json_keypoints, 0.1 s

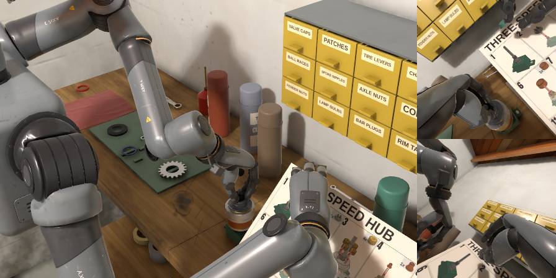R 472 -359 1131, 62 55 -56, 40 39 83, 12, tips 17 32 124, 25 61 124, 6 61 124, -14 61 121. L 449 -199 1032, 1 0 -100, -100 8 -1, 16, tips 18 -31 124, 25 -62 125, 6 -65 125, -13 -40 61. Base. Camera -139 -918 1780, 48 69 -54, 80 -60 -5
{"right": {"points": [398.1, -425.1, 1198.3, 465.8, -365.0, 1117.9, 478.8, -352.3, 1144.9], "thumb": [16.7, 32.3, 123.6], "index": [24.8, 61.2, 124.5], "middle": [5.6, 61.4, 124.3], "ring": [-13.9, 61.4, 121.3]}, "left": {"points": [447.4, -199.3, 1151.9, 431.2, -197.4, 1031.6, 466.7, -200.1, 1032.1], "thumb": [17.9, -31.2, 123.9], "index": [24.8, -61.6, 124.6], "middle": [5.6, -65.0, 125.0], "ring": [-13.2, -40.1, 60.9]}, "base": [0.0, 0.0, 0.000]}

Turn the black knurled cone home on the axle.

{"right": {"points": [398.2, -425.1, 1197.9, 465.8, -365.0, 1117.4, 478.8, -352.3, 1144.3], "thumb": [17.1, 31.9, 123.3], "index": [24.7, 61.4, 124.5], "middle": [5.6, 60.7, 124.6], "ring": [-13.9, 61.3, 121.3]}, "left": {"points": [447.9, -197.3, 1150.7, 440.1, -191.9, 1030.6, 457.9, -203.0, 1030.8], "thumb": [17.8, -42.1, 120.8], "index": [24.9, -57.7, 123.5], "middle": [5.6, -59.3, 123.1], "ring": [-13.2, -40.1, 58.7]}}
